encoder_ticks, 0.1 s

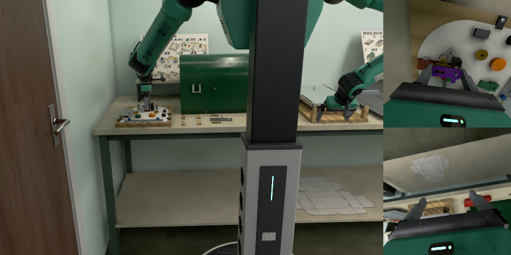R joints -17 75 -70 131 -41 -59 108, 200 -342 94, 59 0 -81, 0 100 0, 110. L joints 34 32 -24 52 39 -80 87, 638 487 43, 0 0 -100, -100 -1 0, 70. Torso joints 900. Base. Camera -1178 272 532, 95 -1 -32, -2 -100 -1
1855,2900,1249,3533,1586,1378,3274,110,2430,2409,1779,2638,2495,1141,3039,70,900,0,0,2048

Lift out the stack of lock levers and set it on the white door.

1855,2900,1249,3533,1586,1378,3274,110,2428,2413,1781,2649,2496,1135,3042,58,900,0,0,2048
